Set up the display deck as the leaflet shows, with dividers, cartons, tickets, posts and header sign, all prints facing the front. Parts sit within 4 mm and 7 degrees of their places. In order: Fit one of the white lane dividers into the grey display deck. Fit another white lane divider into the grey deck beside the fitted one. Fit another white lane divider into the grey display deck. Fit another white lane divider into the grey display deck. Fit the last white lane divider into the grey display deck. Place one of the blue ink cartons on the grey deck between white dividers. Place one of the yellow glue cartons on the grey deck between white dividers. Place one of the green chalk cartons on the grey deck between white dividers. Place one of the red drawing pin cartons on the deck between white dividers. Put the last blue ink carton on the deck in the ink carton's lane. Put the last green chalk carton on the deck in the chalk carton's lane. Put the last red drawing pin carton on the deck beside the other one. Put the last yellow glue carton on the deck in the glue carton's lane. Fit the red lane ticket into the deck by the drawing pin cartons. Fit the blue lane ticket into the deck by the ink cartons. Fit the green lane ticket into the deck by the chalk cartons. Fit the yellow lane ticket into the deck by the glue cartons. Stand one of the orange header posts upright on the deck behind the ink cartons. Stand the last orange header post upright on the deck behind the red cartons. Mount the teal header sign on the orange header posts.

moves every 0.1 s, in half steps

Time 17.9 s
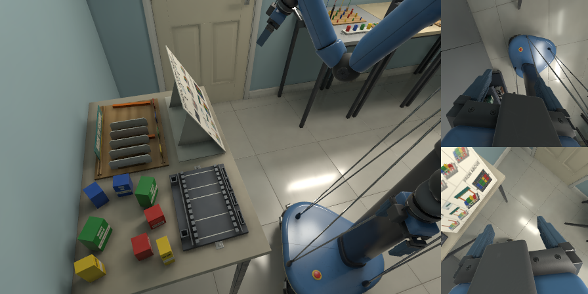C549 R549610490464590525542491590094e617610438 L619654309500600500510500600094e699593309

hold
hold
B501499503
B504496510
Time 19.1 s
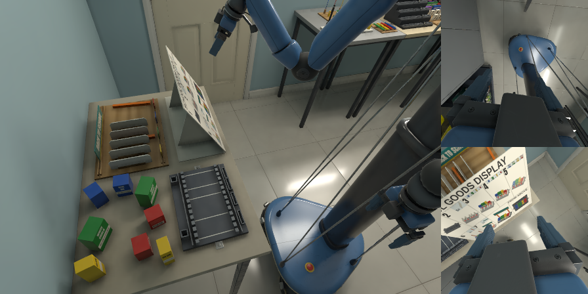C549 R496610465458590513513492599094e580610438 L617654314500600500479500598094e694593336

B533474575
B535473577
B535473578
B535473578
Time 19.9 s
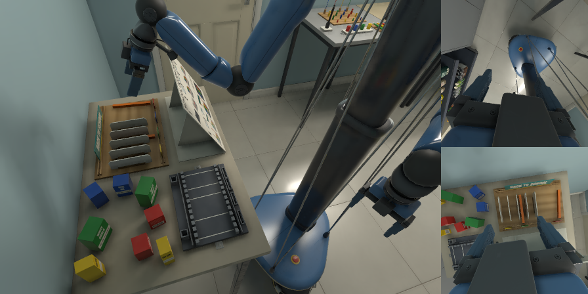C549 R434610400457590493467491594094e522610413 L611654319500600500437500578094e670593374

B526479559
B523482552
B519485544
B515487535
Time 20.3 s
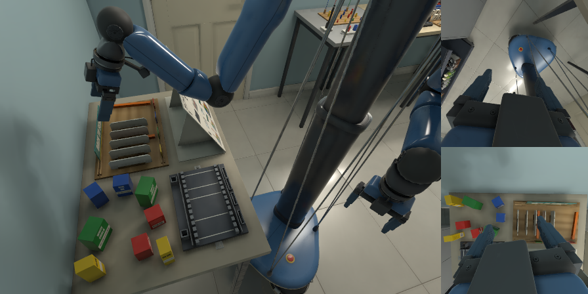C549 R422610373459590487453491588094e506610398 L609654320500600500426500567094e657593384

B511490526
B507494516
B503498507
hold
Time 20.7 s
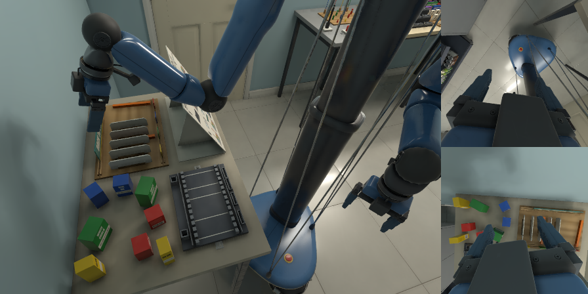C549 R419610365459590485449491586094e500610393 L608654321500600500423500564094e653593387

hold
hold
hold
hold
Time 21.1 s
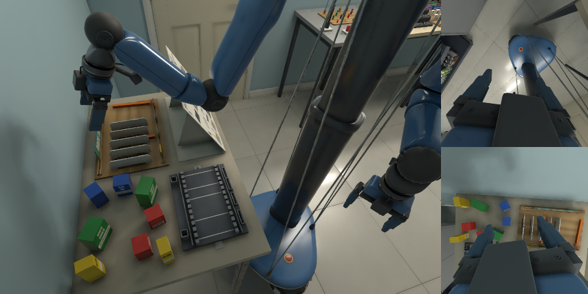C549 R420610366459590485450491586094e501610393 L609654321500600500423500564094e653593387

R494526516503502493460
R494550538506504484460
R493572558509506474460
R489588573511508470460
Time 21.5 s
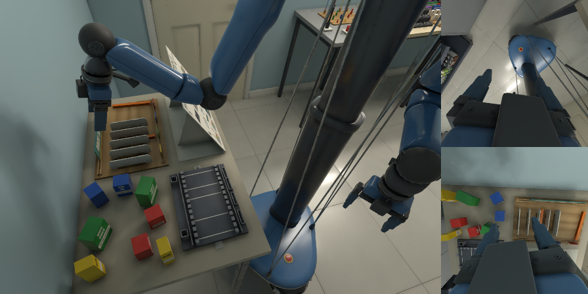C549 R418623375472596491452494587065e500610395 L609654321500600500423500564094e653593387

R490592582512510468460
R494590587513512467469
R498588589512514465500
R503586585511518463500
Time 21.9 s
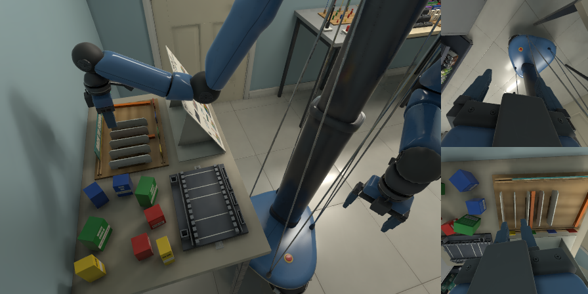C549 R417643395499600501459498591026e495608400 L608654321500600500423500564094e653593387

R509588574511520463500
R515590560511518463500
R517588542509514470500
R511582524506510481500
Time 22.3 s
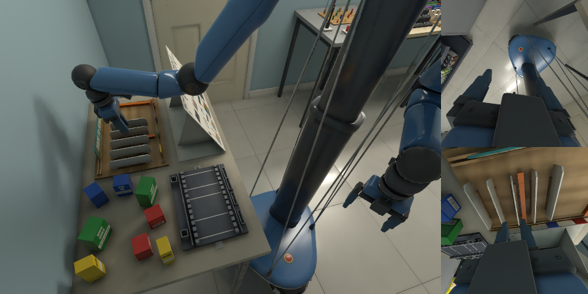C549 R420663406524597507471500596026e486604403 L608654321500600500423500564094e653593387

R507566510503504491500
R502544503
R502522499
R502506499
